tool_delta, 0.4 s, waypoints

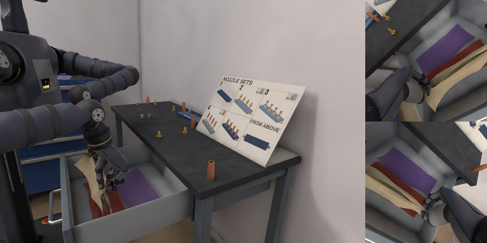R -212 360 513, -33 92 -19, 80 39 47, 0, tips 17 41 123, 23 57 124, 7 55 124, -10 42 56, -22 42 51. L -326 359 710, -34 92 -19, -80 -39 -46, 0, tips 15 -45 122, 25 -53 126, 5 -60 123, -10 -43 56, -22 -42 51. Base. Camera 1147, 1 30 96, 100 -3 0

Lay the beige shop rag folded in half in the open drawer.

R501496512502500500499t500513494i499492497m499493497r500499501l500500500 L499505512498501500500t502487494i496511496m500503499r500500500l500501500 B500500500
